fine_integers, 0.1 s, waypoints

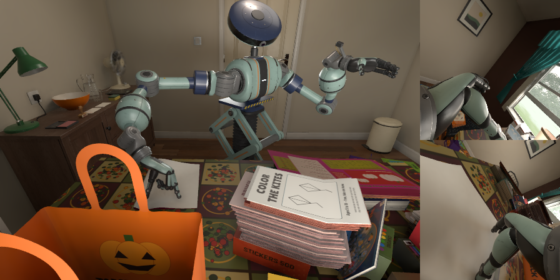R 252 -698 12, 33 -28 -90, 67 74 2, 66, tips 13 -10 124, 15 99 126, 6 44 74, -10 40 66. L 557 132 342, 66 -70 -28, -74 -66 -10, 96, tips 15 12 123, 21 -106 124, 4 -106 125, -13 -107 122. Camera 764 -913 476, -69 57 -45, 65 76 -3
25247,-69765,1230,9852,25279,-1971,6609,1311,-959,12369,1496,9949,12558,635,4351,7443,-984,4017,6610,55732,13176,34177,19903,-9828,15667,9600,1502,1195,12310,2112,-10563,12425,399,-10616,12531,-1256,-10692,12153

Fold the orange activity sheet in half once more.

25179,-69856,1473,9912,25259,-2033,6466,1571,-772,12446,1507,10239,12496,637,4352,7453,-983,4014,6648,55762,13117,34174,19902,-9836,15671,9600,1502,1195,12310,2112,-10563,12425,399,-10616,12531,-1256,-10692,12153
